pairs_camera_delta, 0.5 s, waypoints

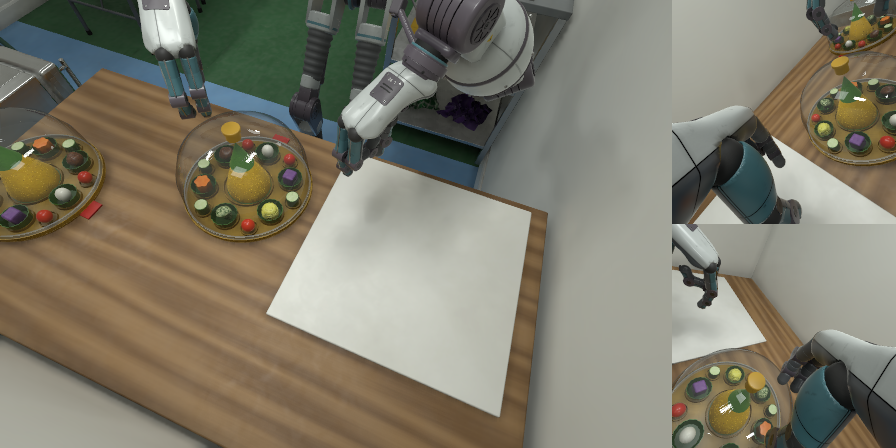R -235 -224 578, -3 50 86, 17 85 -49, 60, tips 21 18 153, 34 99 155, 9 98 154. L 48 -116 599, -3 50 87, 77 -55 34, 30, tips 21 -23 153, 22 -93 155, 8 -54 92. Base. Camera 624, 3 -50 -87

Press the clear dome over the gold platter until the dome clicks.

R: position x=-74 y=-48 z=+12 rotation rx=+0.8 ry=-3.6 rz=-6.6 grip=-1 thumb thumb_x=+0 thumb_y=+0 thumb_z=+0 index index_x=+0 index_y=+0 index_z=+0 middle middle_x=+0 middle_y=+0 middle_z=+0 | L: position x=+0 y=+0 z=+0 rotation rx=+0.0 ry=+0.1 rz=-0.1 grip=-1 thumb thumb_x=+0 thumb_y=+0 thumb_z=+0 index index_x=+0 index_y=+0 index_z=+0 middle middle_x=+0 middle_y=+0 middle_z=+0 | base forward=+0 left=+0 turn_left=+0.0
